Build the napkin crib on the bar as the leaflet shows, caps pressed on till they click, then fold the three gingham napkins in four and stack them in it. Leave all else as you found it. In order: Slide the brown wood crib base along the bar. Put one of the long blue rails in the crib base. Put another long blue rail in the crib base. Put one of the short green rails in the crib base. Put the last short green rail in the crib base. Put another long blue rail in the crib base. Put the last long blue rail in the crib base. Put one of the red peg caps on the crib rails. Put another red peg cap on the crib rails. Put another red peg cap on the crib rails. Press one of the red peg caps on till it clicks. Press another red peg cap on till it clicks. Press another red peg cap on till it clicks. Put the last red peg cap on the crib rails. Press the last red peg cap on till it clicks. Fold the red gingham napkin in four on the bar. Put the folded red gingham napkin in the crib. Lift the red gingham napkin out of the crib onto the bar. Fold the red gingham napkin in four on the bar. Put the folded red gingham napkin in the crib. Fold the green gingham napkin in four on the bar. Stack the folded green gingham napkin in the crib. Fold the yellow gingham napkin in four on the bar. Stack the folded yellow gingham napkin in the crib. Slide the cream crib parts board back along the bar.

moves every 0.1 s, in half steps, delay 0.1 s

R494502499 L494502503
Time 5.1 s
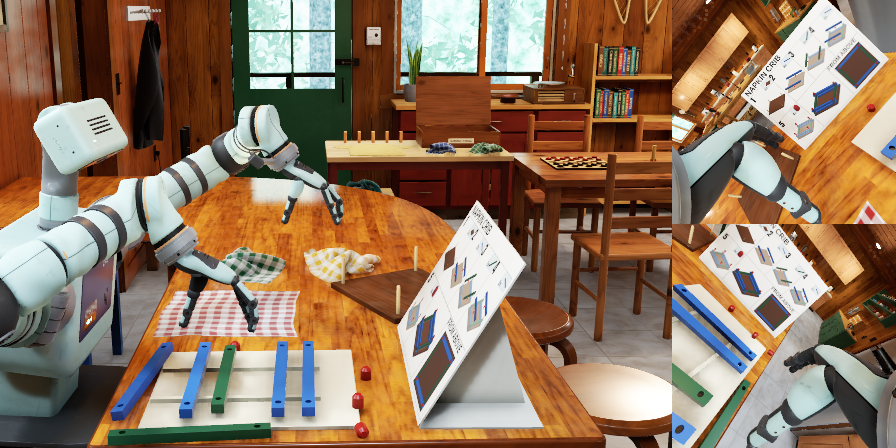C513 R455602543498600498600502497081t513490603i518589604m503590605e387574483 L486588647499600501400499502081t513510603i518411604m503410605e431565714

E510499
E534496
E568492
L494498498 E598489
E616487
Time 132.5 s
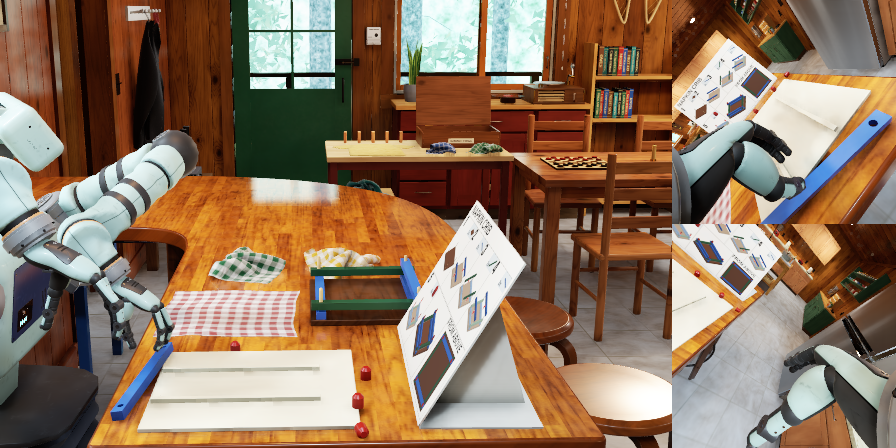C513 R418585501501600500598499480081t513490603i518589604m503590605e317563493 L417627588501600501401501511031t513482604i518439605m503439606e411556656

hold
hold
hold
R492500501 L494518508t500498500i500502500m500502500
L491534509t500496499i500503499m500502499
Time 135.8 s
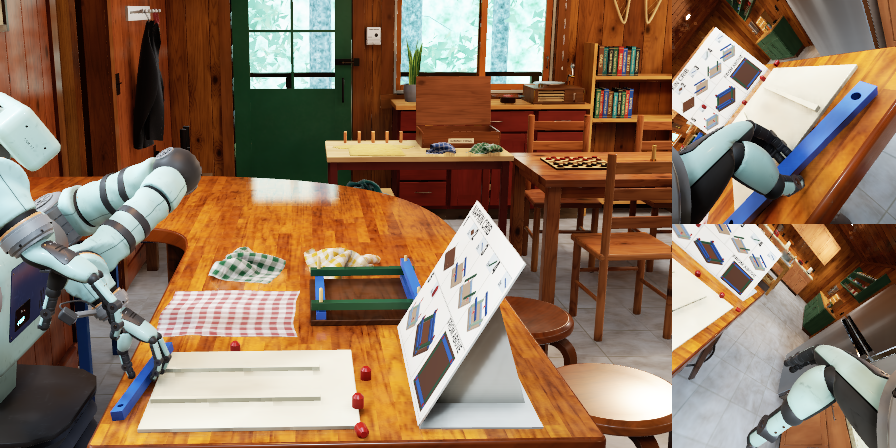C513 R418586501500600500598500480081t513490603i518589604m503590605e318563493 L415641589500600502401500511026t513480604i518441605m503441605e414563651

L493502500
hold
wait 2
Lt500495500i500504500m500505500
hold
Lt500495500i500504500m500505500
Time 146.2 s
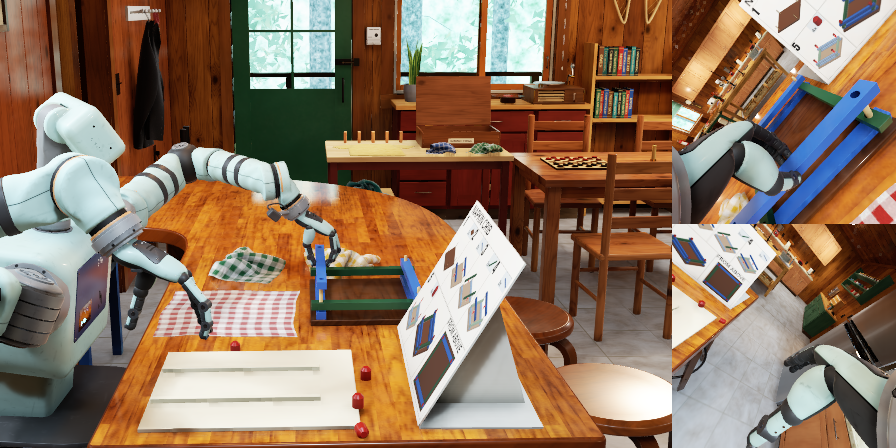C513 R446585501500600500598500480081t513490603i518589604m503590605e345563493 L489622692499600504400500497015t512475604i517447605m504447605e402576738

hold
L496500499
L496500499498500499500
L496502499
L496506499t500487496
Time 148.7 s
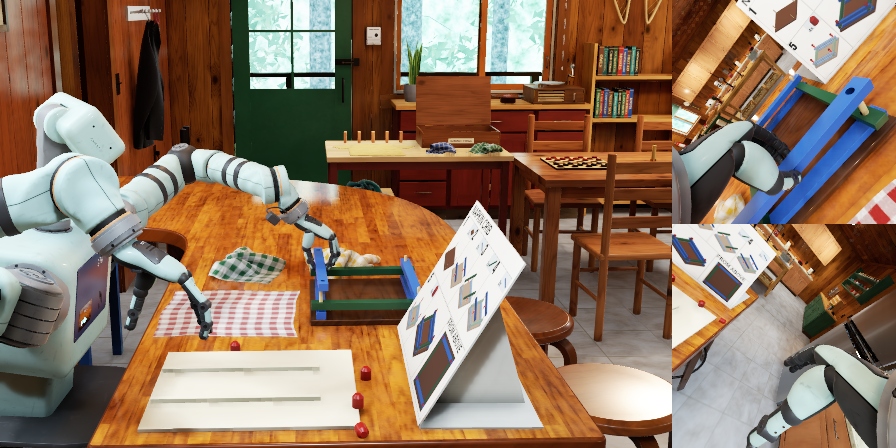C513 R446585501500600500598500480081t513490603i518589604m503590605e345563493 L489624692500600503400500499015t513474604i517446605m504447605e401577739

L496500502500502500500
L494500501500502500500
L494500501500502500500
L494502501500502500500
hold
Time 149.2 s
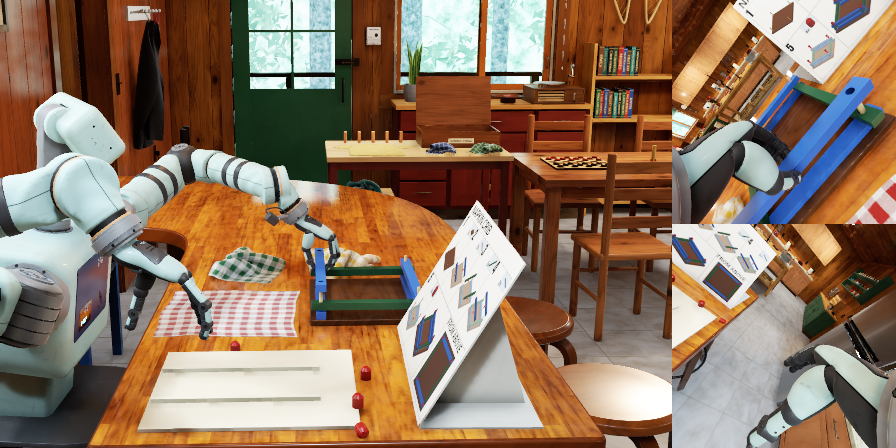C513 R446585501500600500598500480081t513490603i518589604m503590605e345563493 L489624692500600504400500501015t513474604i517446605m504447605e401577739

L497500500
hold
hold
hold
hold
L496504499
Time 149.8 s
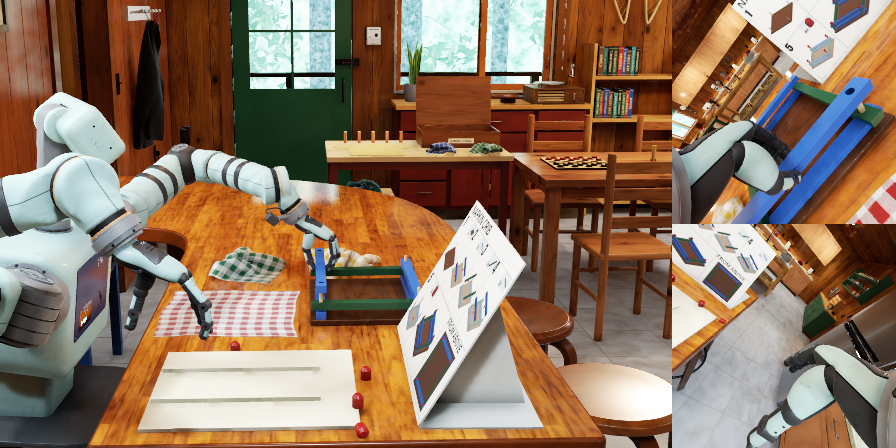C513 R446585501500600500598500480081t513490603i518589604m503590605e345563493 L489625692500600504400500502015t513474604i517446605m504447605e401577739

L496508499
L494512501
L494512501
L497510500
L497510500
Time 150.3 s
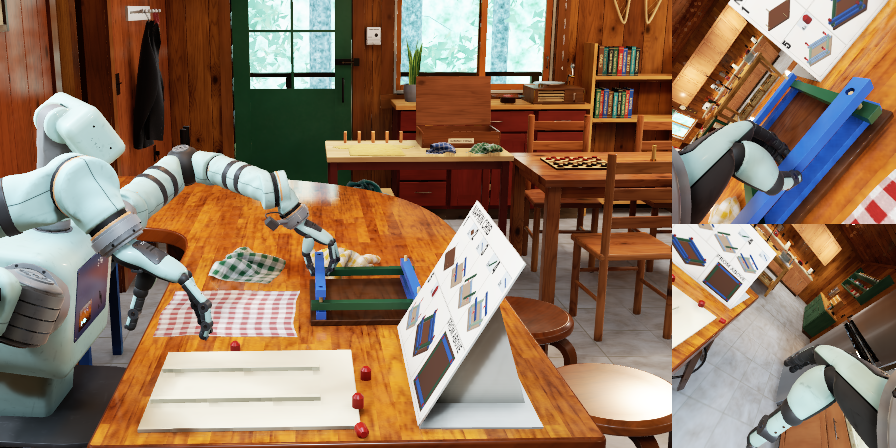C513 R446585501500600500598500480081t513490603i518589604m503590605e345563493 L489627692500600504400500502015t513474604i517446605m504447605e401577739

L496512502
L496512502
L496510499
L496510499
hold
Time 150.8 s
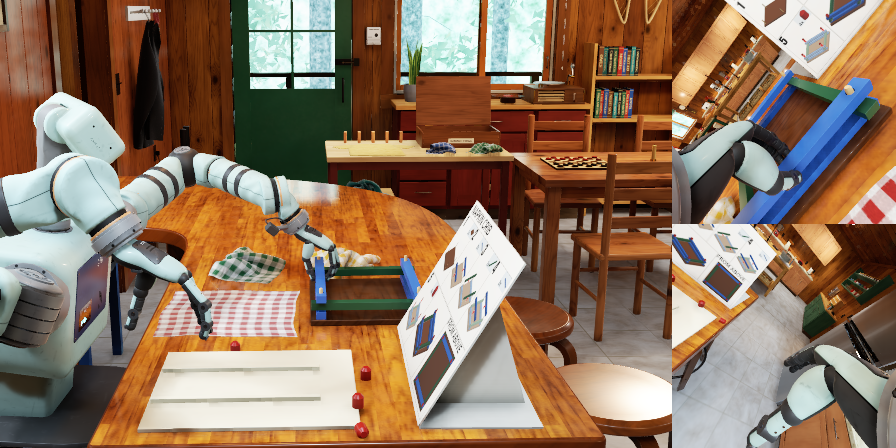C513 R446585501500600500598500480081t513490603i518589604m503590605e345563493 L489630691500600504400499502015t513474604i517446605m504447605e402578739

hold
Lt500488497m500504499
Lt500495498i500503499m500502499
Lt500501500i500499500m500499500
hold
Lt500501500i500498500m500498500
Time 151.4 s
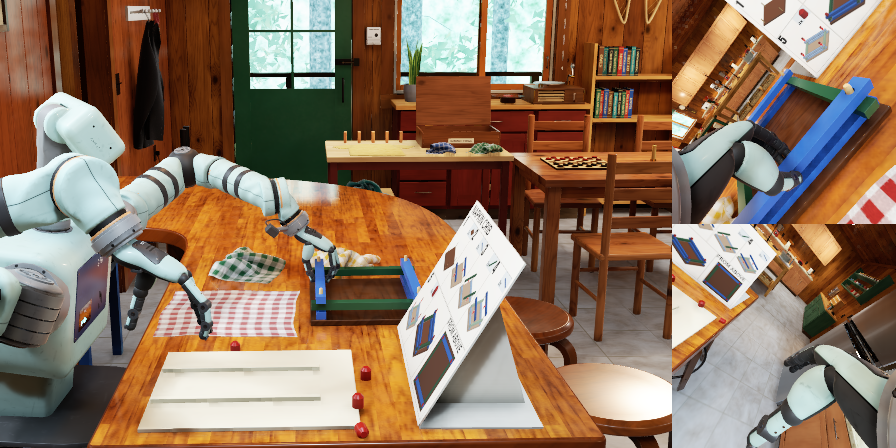C513 R446585501500600500598500480081t513490603i518589604m503590605e345563493 L489631692500600504400499502018t513476604i517445605m504446605e402578739

Lt500502500i500498500m500498500
Lt500504500i500496500m500496500
Lt500506500i500495500m500494500
hold
hold
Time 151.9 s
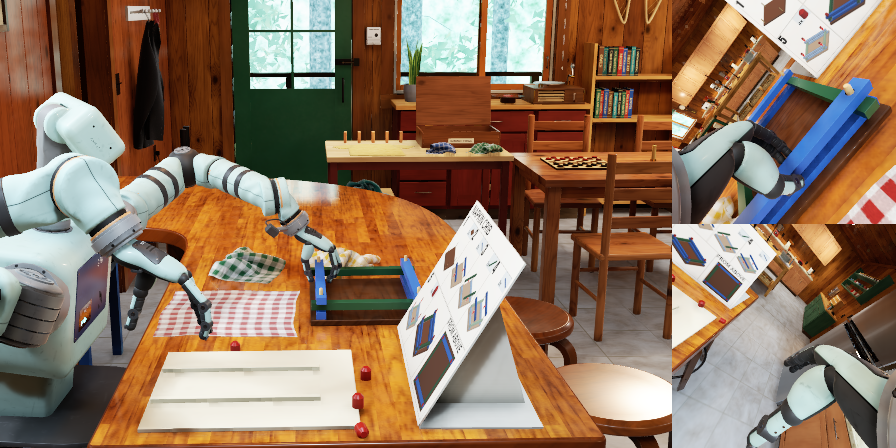C513 R446585501500600500598500480081t513490603i518589604m503590605e345563493 L489631692500600504400500502028t513481605i517440605m504440605e402578739

hold
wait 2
L496480502498500499500
L496460499496498499500
L488446489496498499500
L482442477496498499500
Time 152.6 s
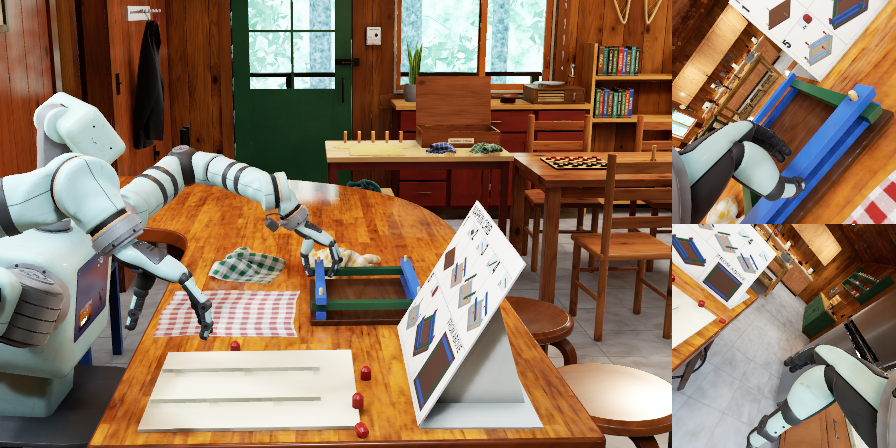C513 R446585501500600500598500480081t513490603i518589604m503590605e345563493 L489626691500600502400500501031t513482604i517439605m504439605e401577739

L471460455496498499500
L464484434
L462496426500498500500
L461500425500498500500
L458500425
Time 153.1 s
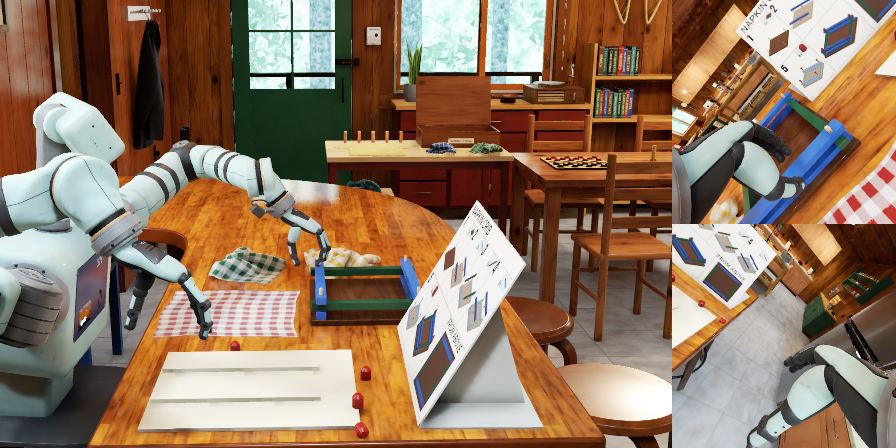C513 R446585501500600500598500480081t513490603i518589604m503590605e345563492 L482618678500600500400500499031t513482604i517439605m504439605e404574737

L458498425497498500500
L458498425
L458500425e574492445
L458500425500498500500e573488439
L458500425e570488437
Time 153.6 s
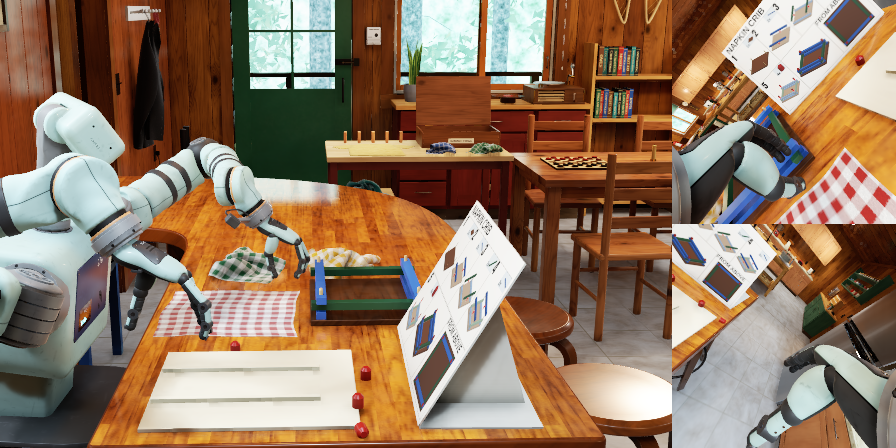C513 R446585501500600500598500480081t513490603i518589604m503590605e345563493 L471618657500600500400500498031t513482604i517439605m504439605e416570728

L455502426
L454506427
L451514430
L449522431
L448526433
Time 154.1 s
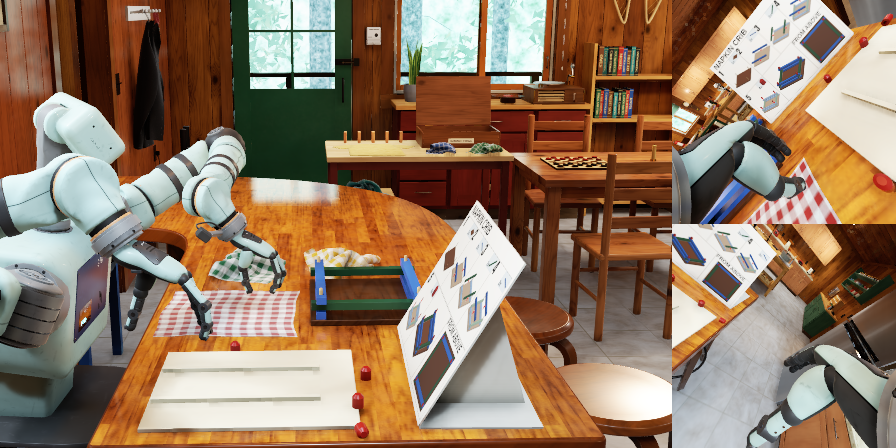C513 R446586500500600500598500480081t513490603i518589604m503590605e345563493 L460620638501600501400501497031t513482604i517439605m504439605e429562711

L450528437
L461536452496500502500
L472542470
L484538488
L491528496
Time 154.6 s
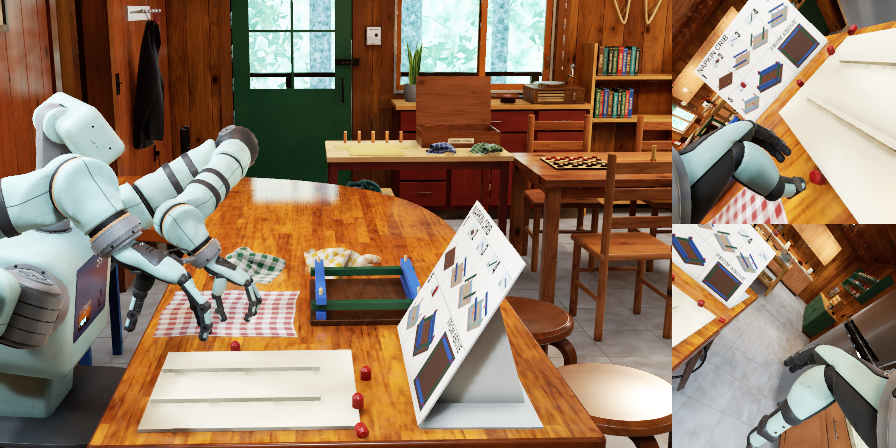C513 R446586500500600500598500480081t513490603i518589604m503590605e345563493 L451629624500600500400500496031t513482604i517439605m504439605e438559691

L493516500
hold
hold
hold
hold
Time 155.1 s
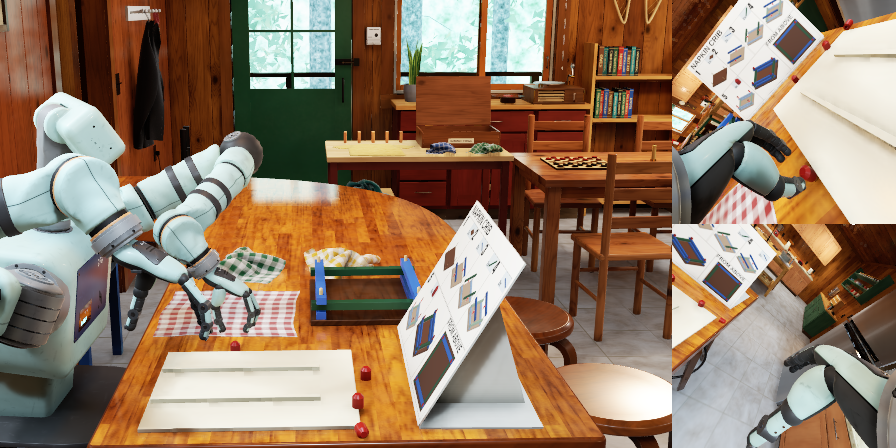C513 R446586500500600500598500480081t513490603i518589604m503590605e345563493 L450633624500600500400500497031t513482604i517439605m504439605e440562690

hold
hold
L492500497
L492508497
L494524495
L492538494
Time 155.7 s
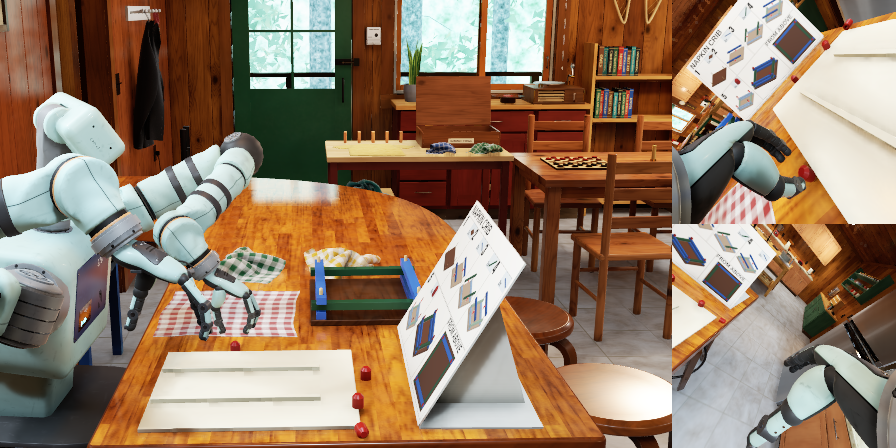C513 R446586500500600500598500480081t513490603i518589604m503590605e345563493 L450634624500600500400500497031t513482604i517439605m504439605e440562690

L492542494
L492530497e519558508
L492514497e513544517
Le507534517
L491502499i500499501
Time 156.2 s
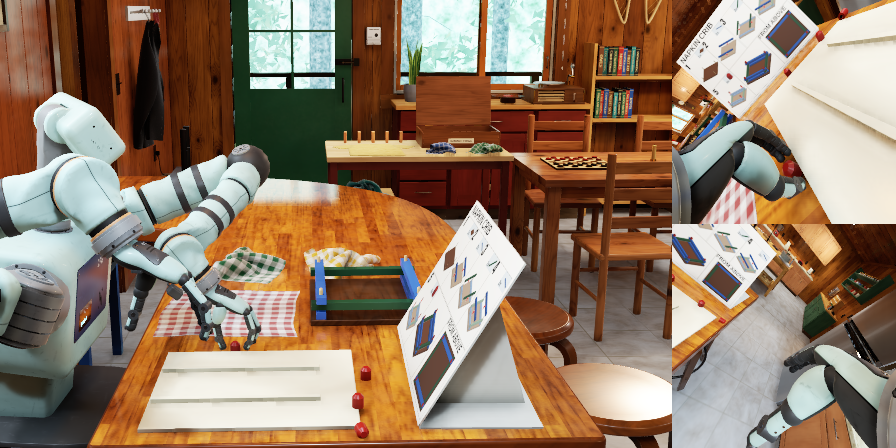C513 R446585500500600500598500480081t513490603i518589604m503590605e345563493 L451641623500600500400500497031t513482604i517439605m504439605e443568687

hold
Lt500494500i500504500m500504500
R494500501 Lt500495500i500505500
Lt500495500i500505500m500504500
Lt500496500i500505500m500504500
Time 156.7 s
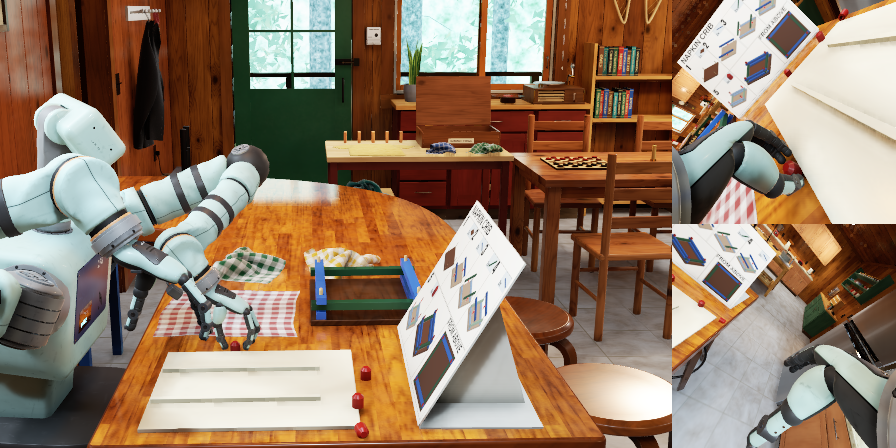C513 R446586500500600500598500480081t513490603i518589604m503590605e345564493 L451641623501600500400501497025t513478604i517440606m504442605e443568687

Lt500496500i500506500m500504500
Lt500496500i500507499m500504500
Lt500496500i500507499m500505500
Lt499496500i500507499m500505500
Lt499501500m500499500
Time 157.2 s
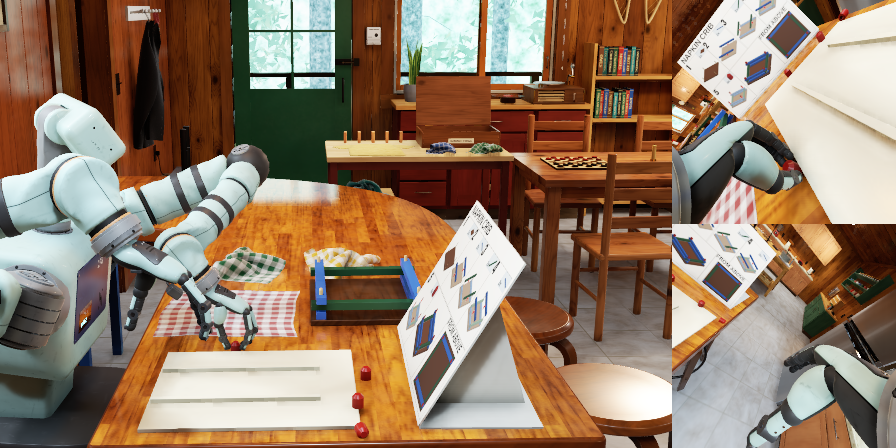C513 R446585500500600500598500480081t513490603i518589604m503590605e345564493 L451641623501600500400501497015t513474605i517447605m504447605e443568687

Li500505500
Li500503500
Lt501490498i500504499m500504499
Lt502483495i500508497m500507498
Lt502479492i500512495m500509497
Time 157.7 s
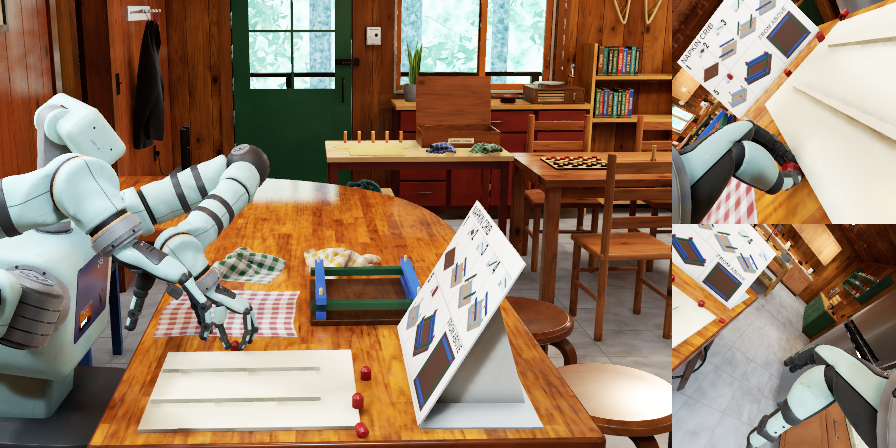C513 R446586501500600500598500480081t513490603i518589604m503590605e345564493 L451641623501600500400500497012t513473605i518450605m504446605e443568687

Lt501482493
Li499509496m500510496
Lm500504499
hold
Lt500505503i500499502m500499503
Li500499502m500501502
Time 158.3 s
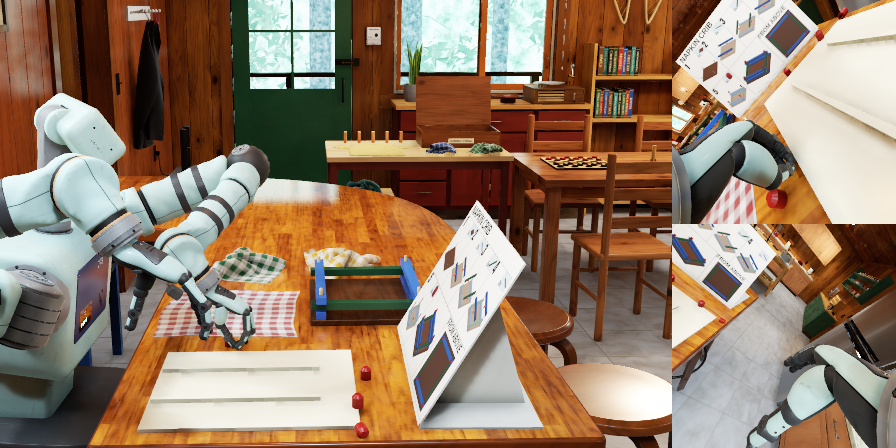C513 R446585501500600500598500480081t513490603i518589604m503590605e345564493 L450641623500600500400500497000t513462601i517455603m503455603e443568687

Lt500503503i500500502m500502502
L494500501t500508501i500492501m500493500
L496492502t500513501i500486500m500489500
L494482501t500515500i500479500m500485500
L493472503i500489500
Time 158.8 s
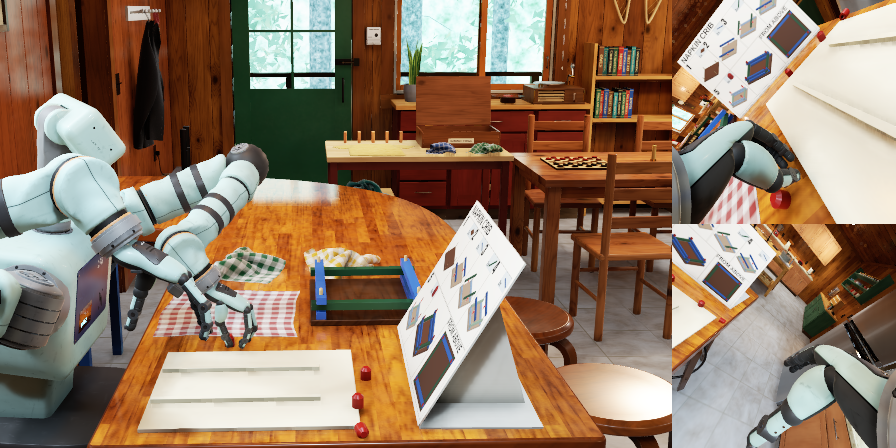C513 R446586500500600500598500480081t513490603i518589604m503590605e345564493 L451640624500600500400500497015t512474605i517446605m503447605e443567688

L492468504i500497500
L486472512
L481480523
L478486526
L478492521503500502500e508550540
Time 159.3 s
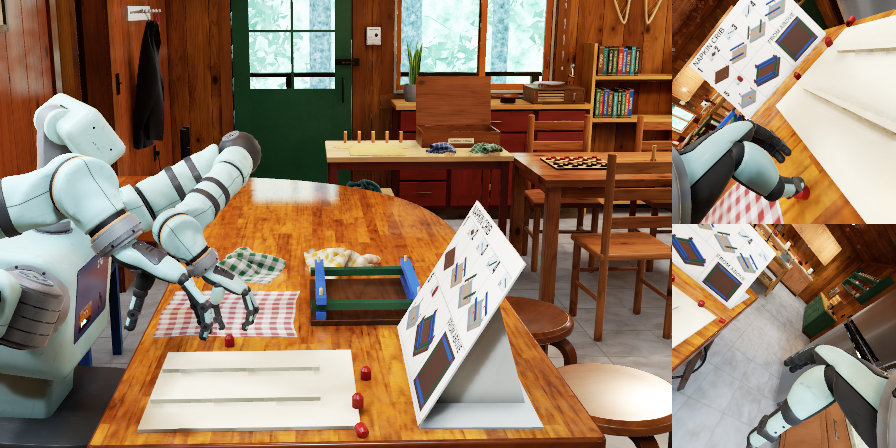C513 R446585500500600500598500480081t513490603i518589604m503590605e345564493 L449633628500600499400500497030t512482604i517439605m503439605e439562694

Re567506472 L479496509505500506500e540638536
L486496505503500507500e548694532
L496496505e526646526
Le508582516
hold
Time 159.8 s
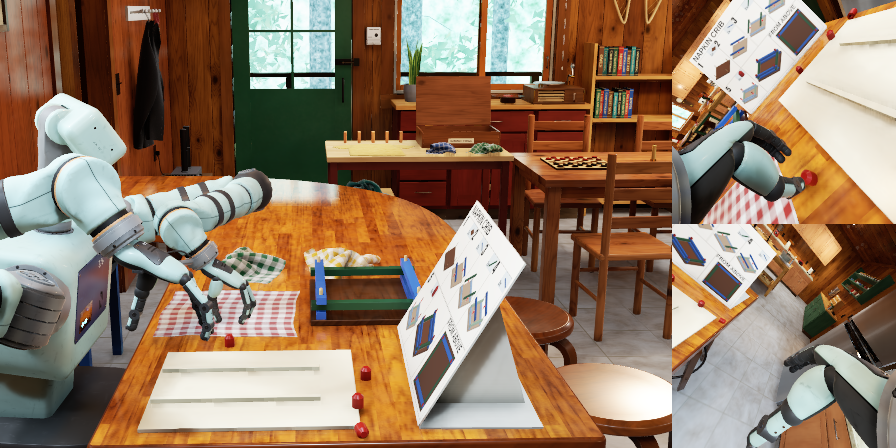C513 R446586501500600500598500480081t513490603i518589604m503590605e345564492 L448631631496600502400496496030t512482604i517439605m503439605e444583700

hold
hold
hold
hold
L492500497498494499500
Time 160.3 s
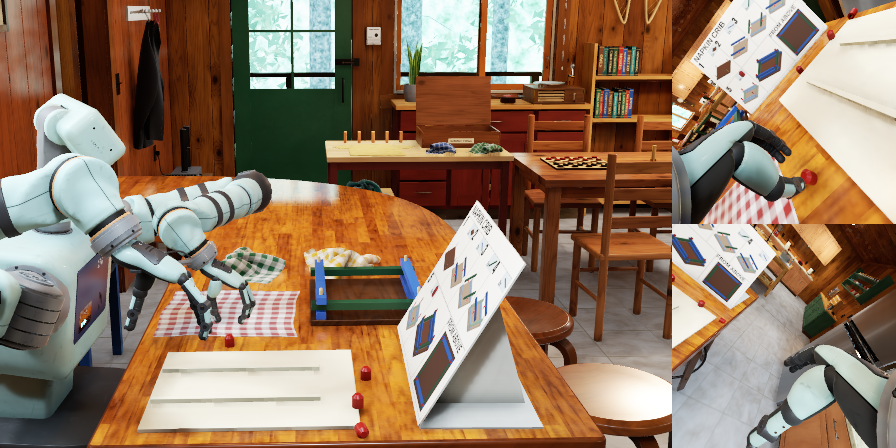C513 R446585500500600500598500480081t513490603i518589604m503590605e345564492 L447631631497600502400497496030t512482604i517439605m503439605e444584699

L490500497498488496500
L487498498498482496500e499496494
L486500499498478496500e493460493
L486500499498478496500e482436487
L486502499498478496500e474420478
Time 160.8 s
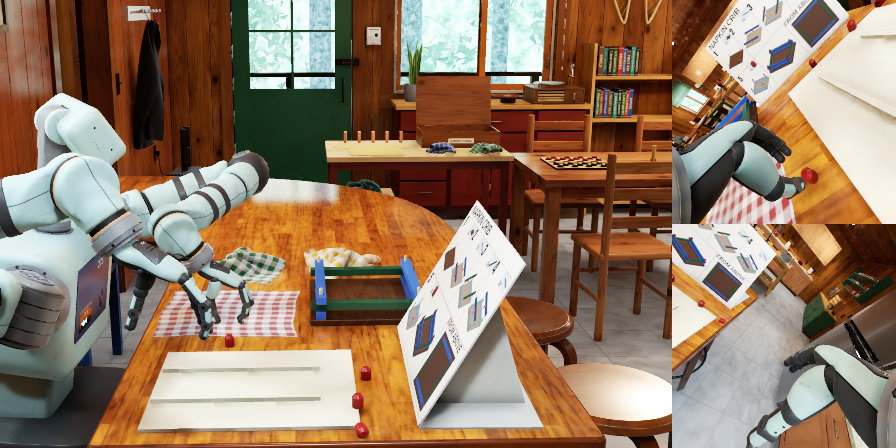C513 R446586501500600500598500480081t513490603i518589604m503590605e345564492 L447632632500600501402500481030t512482604i517439605m503439605e443573696

L487502498495474496500e461406465
L490500497495472496500e451406448
L492498497495470496500e446416439
L494500498495470496500e445432433
L492510497494474498500e459458431
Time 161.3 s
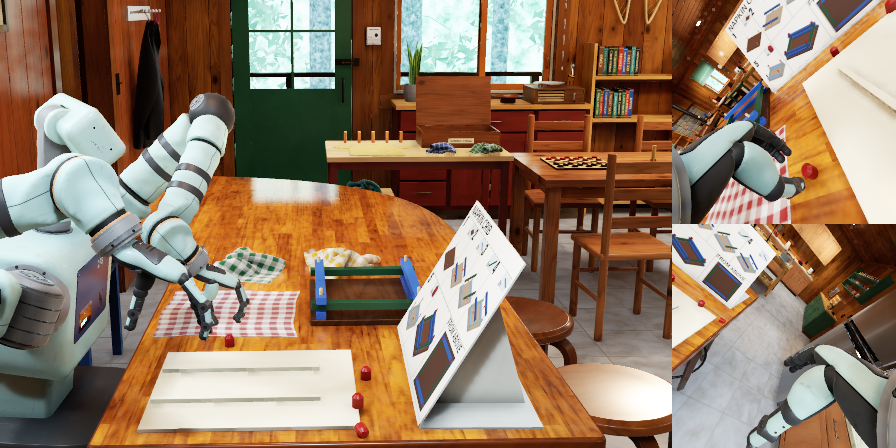C513 R446585500500600500598500480081t513490603i518589604m503590605e345564492 L445632633503600502408503460030t512482604i517439605m503439605e427540678

L494518498494480498500e472478433
L496522499e487494443
L496520499497494498500e500508458
L496512499e517514483
Le531518505
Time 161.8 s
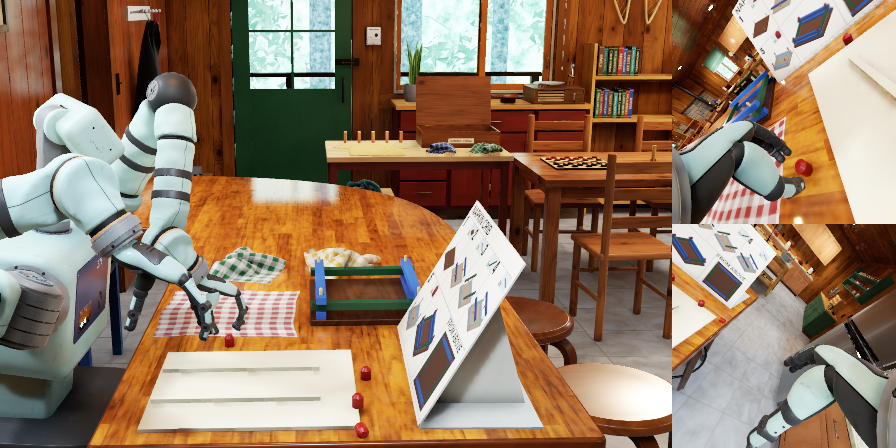C513 R446586500500600500598500480081t513490603i518589604m503590605e346564492 L446637633504600501413504451030t512482604i517439605m503439605e411529657

hold
hold
hold
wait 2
L495502496
L494504495
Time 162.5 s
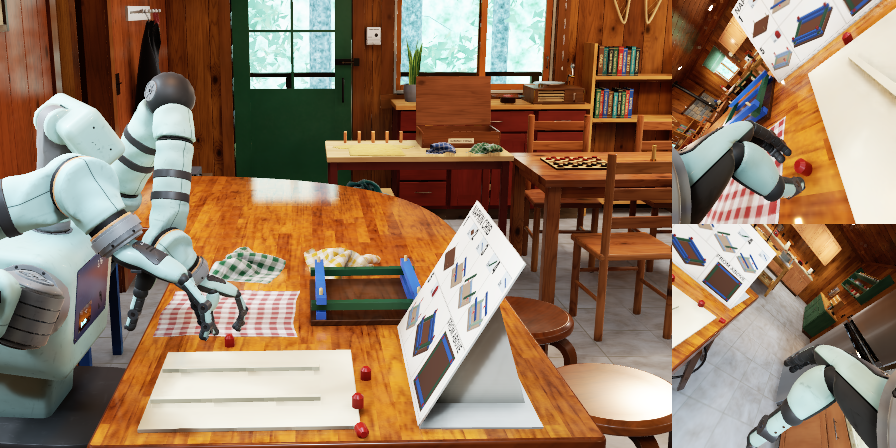C513 R446586500500600500598500480081t513490603i518589604m503590605e345564492 L446637633504600501413504452030t512482604i517439605m503439605e410529656

hold
Le530518509
hold
hold
L498500496496494499500
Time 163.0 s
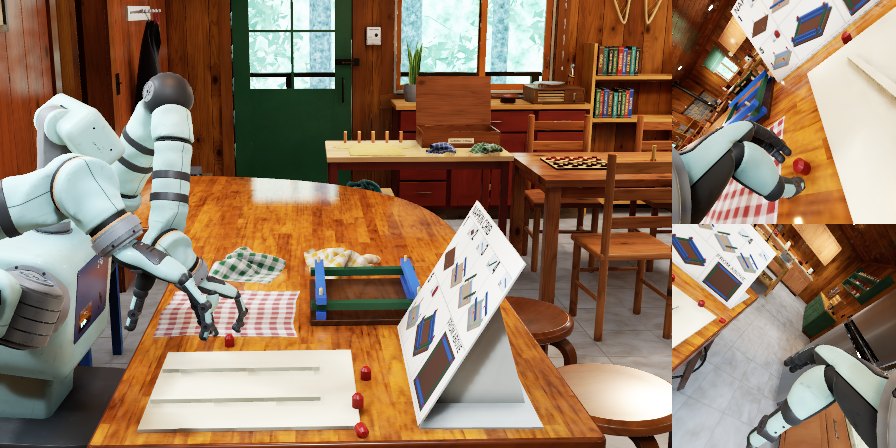C513 R446586500500600500598500480081t513490603i518589604m503590605e345564492 L445637633504600501413504451030t512482604i517439605m503439605e410529655

L499502494496494502500
L501506496495494504500
L501510496496494505500
L498516496
L497520498499500502500
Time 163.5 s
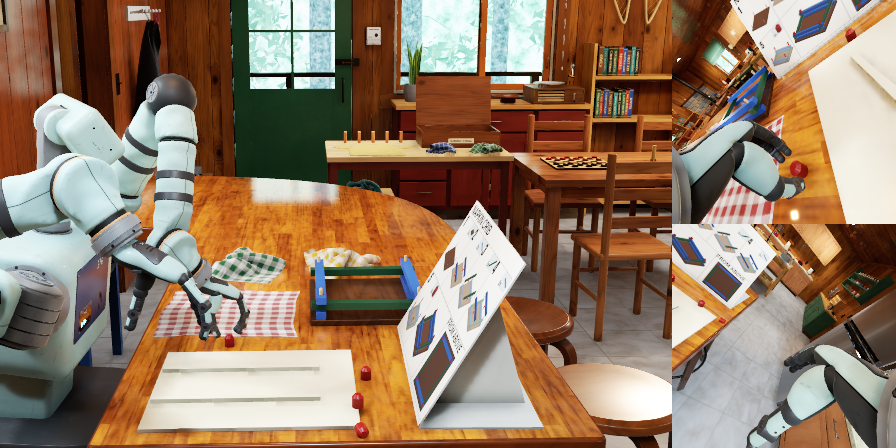C513 R446585500500600500598500480081t513490603i518589604m503590605e345564492 L447638632501600499415501447030t512482604i517439605m503439605e412530656

L495518496
L494514498
hold
hold
L496500499496496499500
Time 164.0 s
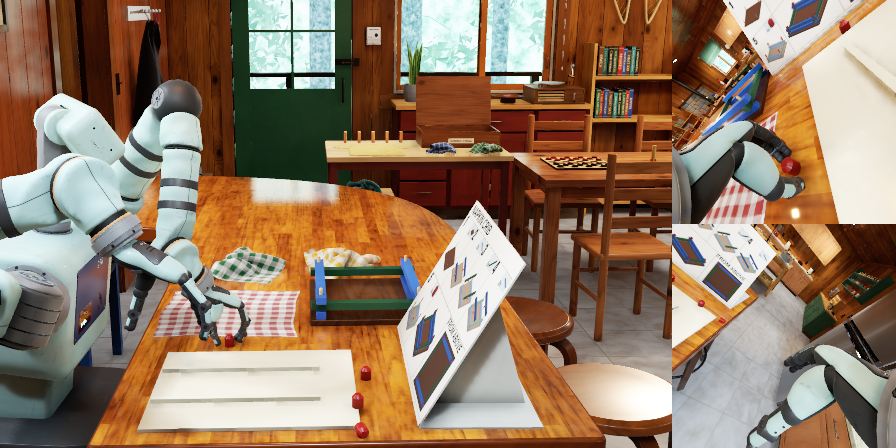C513 R446586500500600500598500480081t513490603i518589604m503590605e345564492 L447642632500600500414500449030t512482604i517439605m503439605e414532653

hold
hold
Lt500498500i500503500m500503500
L495502496t500495500i500505500m500505500
Lm500505500
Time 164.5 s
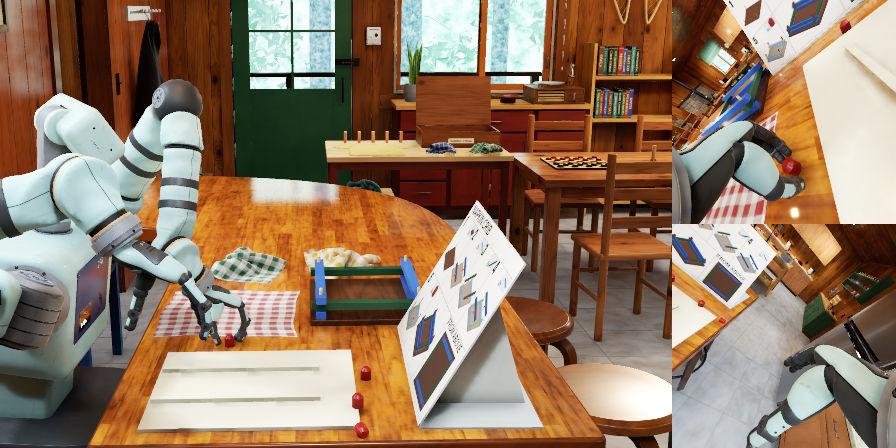C513 R446586500500600500598500480081t513490603i518589604m503590605e345564492 L447642632500600500414499449028t512481604i517441605m503441605e414532654

Lt500496500i500505500m500505500
Lt500496500i500505500m500505500
Li500505500m500505500
Lt500497500i500505500m500505500
Lt500501500i500505500m500505500
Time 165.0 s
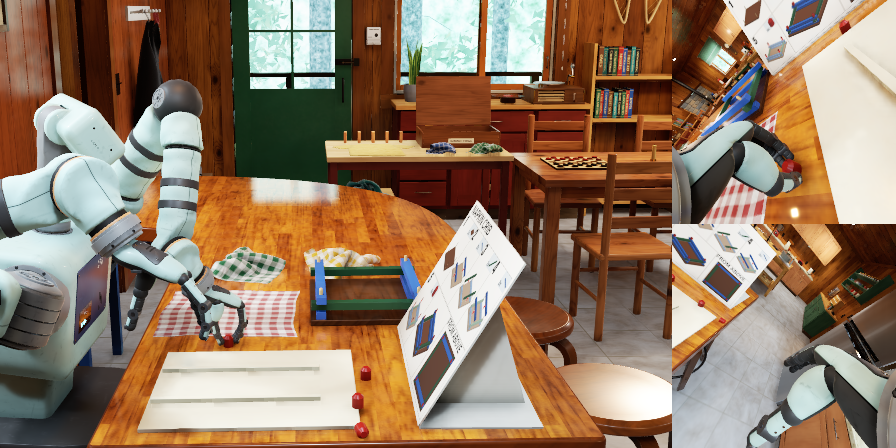C513 R446585500500600500598500480081t513490603i518589604m503590605e345564492 L447642631500600500414499449015t513476604i517448605m503448606e414532654

Lt500498499i500501499m500501499
Lt501493499i500503499m500501499
Lt501488497i500504498m500501499
Lt501488497i500506498m500502499
Lt501489497i500507498m500504499
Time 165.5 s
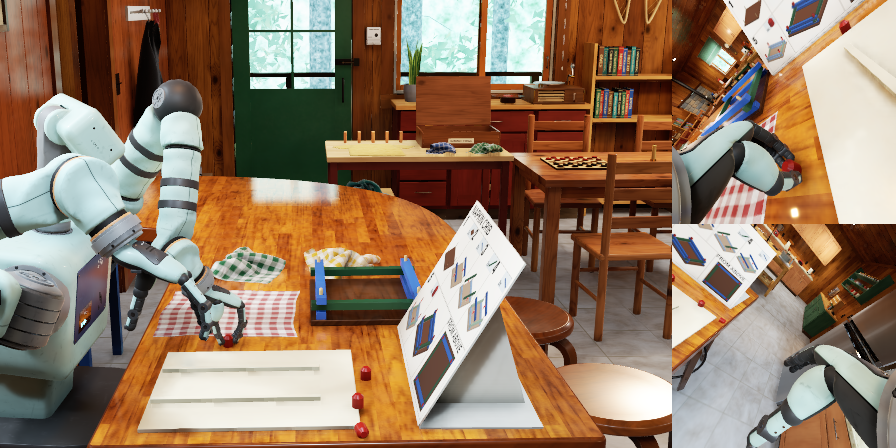C513 R446586500500600500598500480081t513490603i518589604m503590605e345564492 L447642631500600500414499449013t513474604i518449605m503449605e414532654

Lm500505498
Lt500493499i499505499m500504499
hold
Lt501493498
L496498499
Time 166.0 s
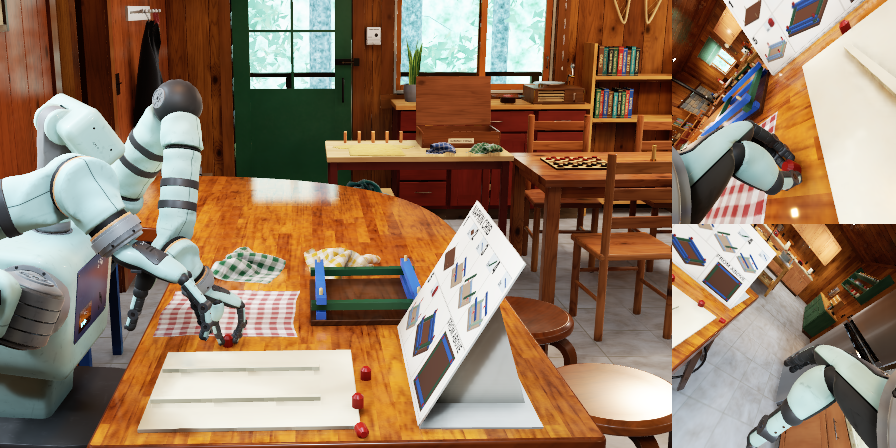C513 R446585500500600500598500480081t513490603i518589604m503590605e345564492 L447642631500600500414499449012t512475605i517449606m503450606e414532654

L503482500
L512464501e524504549
L521448512500502500500e520502571
L530442527500504500500e529510600
L538448547500508500500e540526622
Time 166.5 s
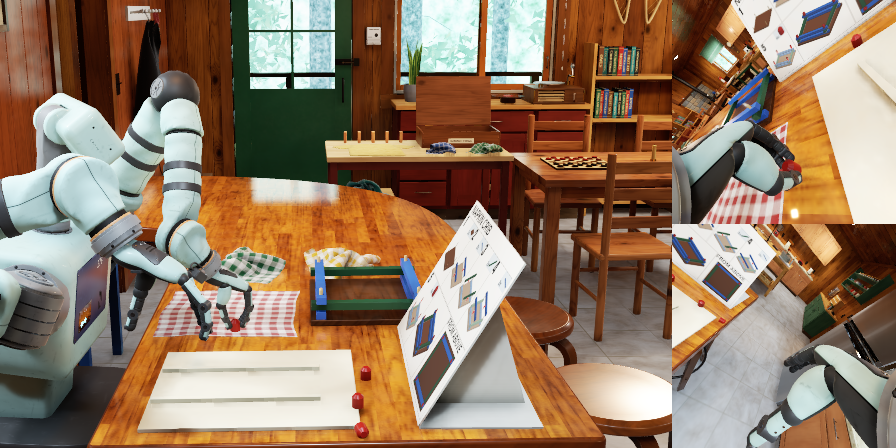C513 R446586500500600500598500480081t513490603i518589604m503590605e345564492 L451632633500600498415499448012t513475604i517449606m503450606e412529662

L542458562500510500500t500491498i500506498e544544633
L542464568501510498500t500490497i500507497e541558631
L541464566501510498500t500489497m501504498e528562619
L537466569501510498500e512556600
R491500499 L533470573501510498500e508562592
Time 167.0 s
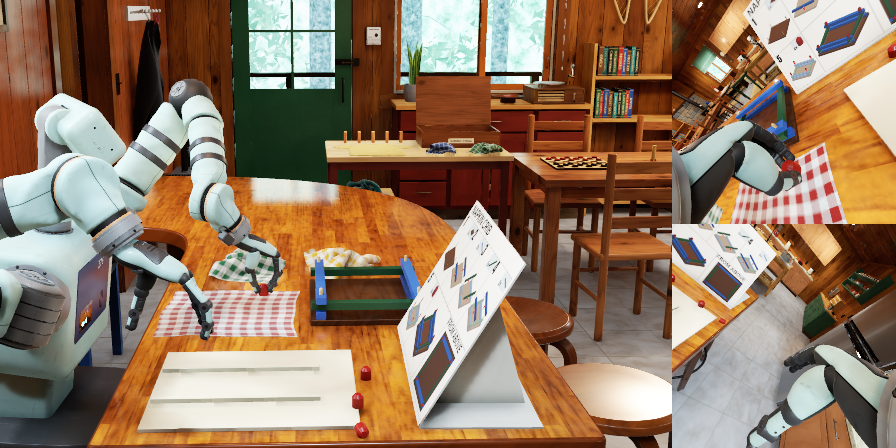C513 R446586501500600500598500480081t513490603i518589604m503590605e345564492 L464621650500600498410499456012t512474604i518450605m503450605e413535697

L527480579501510498500e506570591
L522488585500512497500
L520492588500512500500
L517494589500512500500
L517494589500512500500
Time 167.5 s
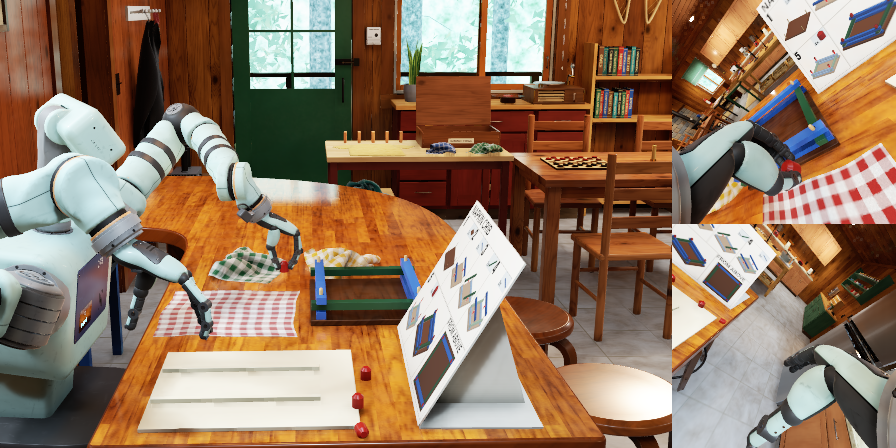C513 R446585501501600500598500480081t513490603i518589604m503590605e345564492 L472617673500600498405499467012t512474604i518450605m504450605e403551725

L518492587501512498500
L517492586501512498500
L517492586502512501500
L518494587502512501500
L520496586500510500500
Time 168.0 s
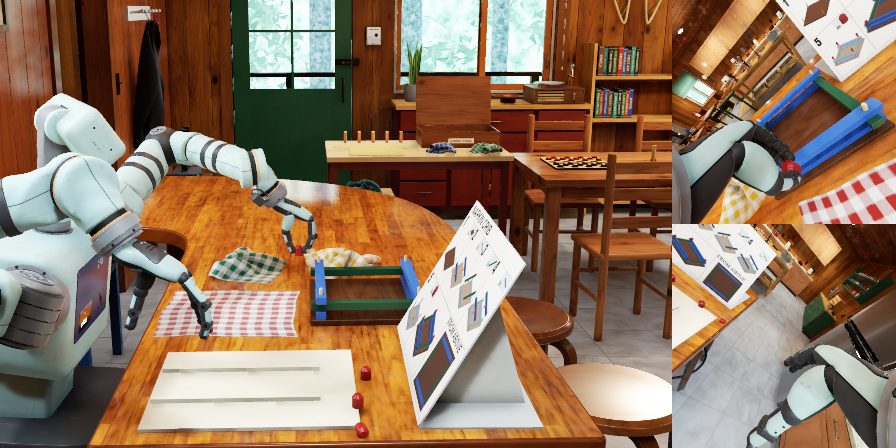C513 R446585501500600500598500480081t513490603i518589604m503590605e345564492 L478615696500600498402499479012t512474604i518450605m504450605e390567738

L524502584500506500500
L527506579
L525514565
L519520548
L508524526
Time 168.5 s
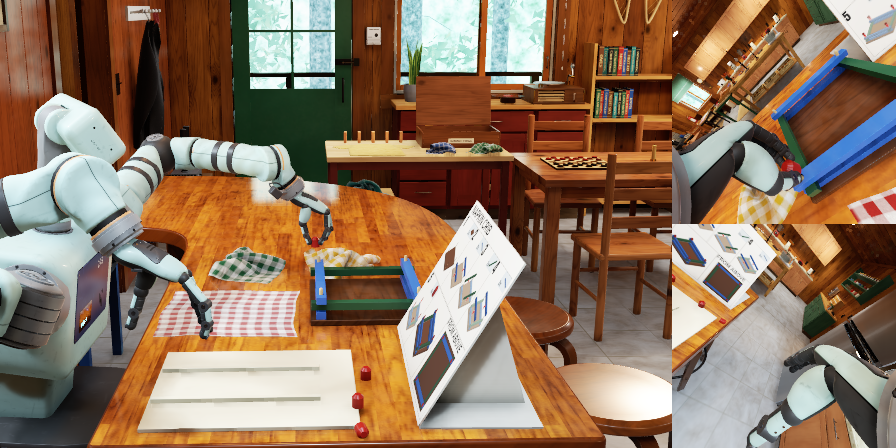C513 R446585501500600500598500480081t513490603i518589604m503590605e345564492 L486617717500600497401499483012t512474604i518450605m504450605e386572741

L499524509
L493516500t502492498i500503499m500503498
L491504499
hold
Li499504499m500503499
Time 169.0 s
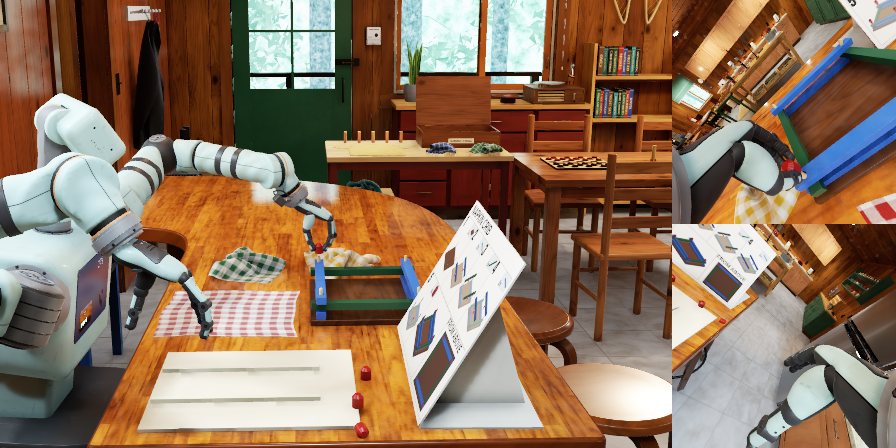C513 R446585501500600500598500480081t513490603i518589604m503590605e345564492 L488621720500600498401500483012t513475604i518450605m504450605e387572741

hold
hold
L494500501
L493502503
L492504504
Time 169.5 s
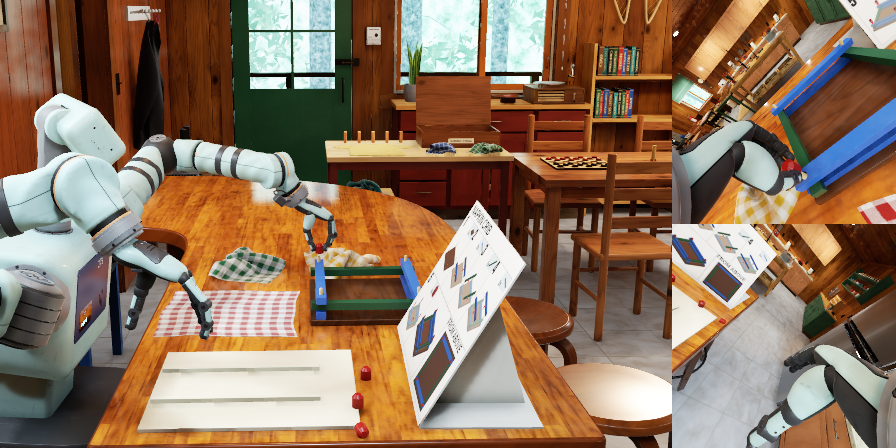C513 R446585501500600500598500480081t513490603i518589604m503590605e345564492 L488621720500600498401500483012t513474604i517449605m503449605e387572741

L493506503
L494508501
L493508500t499492498
L493506500
L493506500
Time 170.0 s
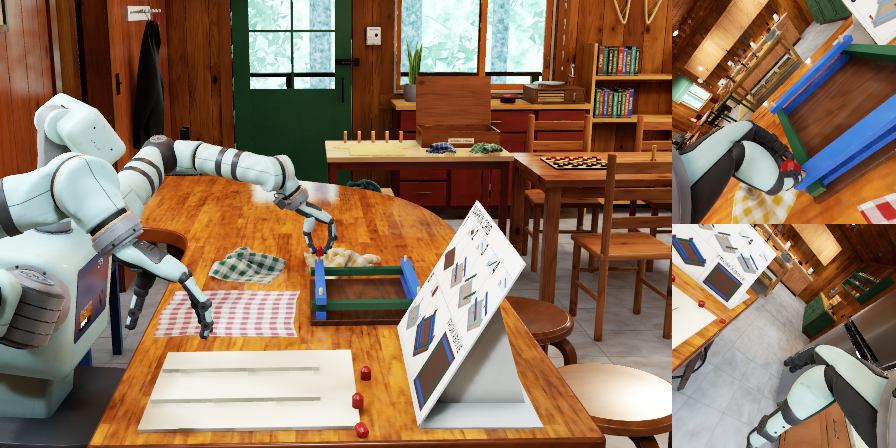C513 R446585501500600500598500480081t513490603i518589604m503590605e345564492 L488623720500600498401500483012t513474604i517449605m503449605e387572741

L493506500
L493508500
L492510501t501492498i500505499m500504499
L492508501t501493498i500503499
L494508501
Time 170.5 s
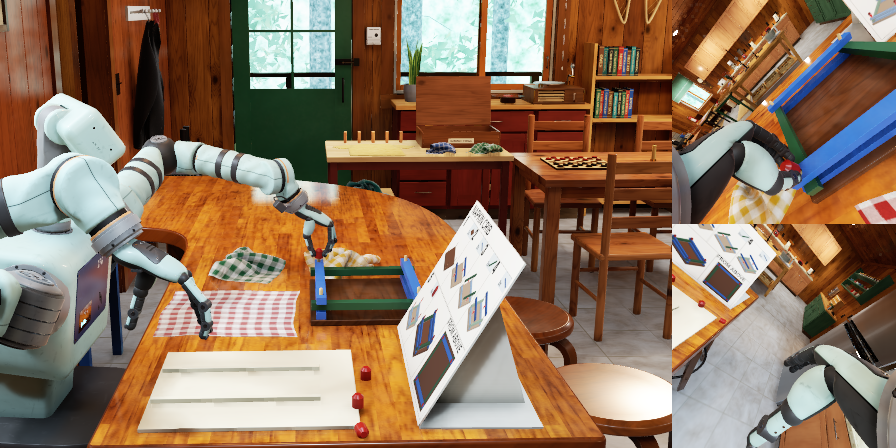C513 R446585501500600500598500480081t513490603i518589604m503590605e345564492 L488625720500600498402500483012t513474604i518450605m503449606e387572741

L494508501
L493506503
L493506503
L494506501
Lt499490497i500504499
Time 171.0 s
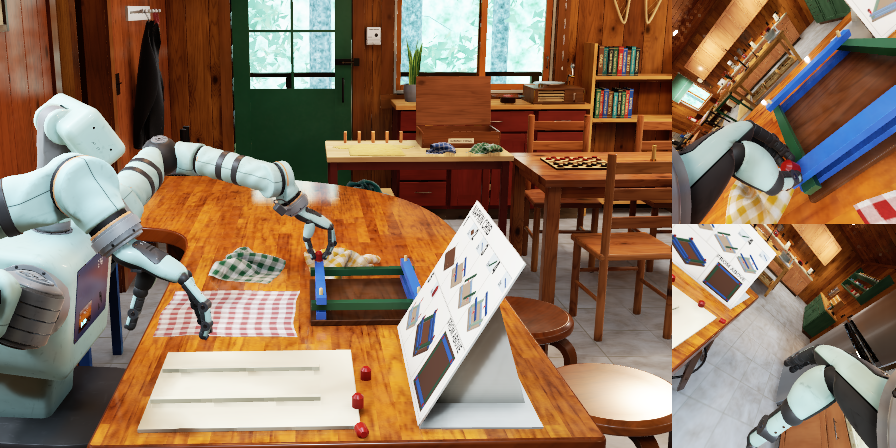C513 R446585501500600500598500480081t513490603i518589604m503590605e345564492 L488626720500600498402500483011t513475604i518451605m503450605e388573741

Lt499489497
Li500505499
hold
Lt501482494i499509497m501506497
Lt502473488i499514493m501509495
